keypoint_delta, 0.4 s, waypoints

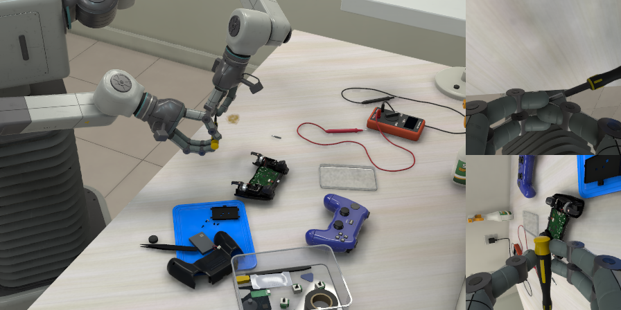R -39 862 1153, 86 50 -4, -50 86 -3, 10, tips 0 -14 144, 12 13 146, -12 13 146. L -39 874 1274, -33 94 -4, -44 -19 -88, 0, tips 0 3 128, 12 -3 130, -12 0 129. Camera 1738, 1 62 79, 100 -1 0

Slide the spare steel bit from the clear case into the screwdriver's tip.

R500500500495508500505491500t500529483i500477488m500477489 L499499497t500485487i500514491m500511492
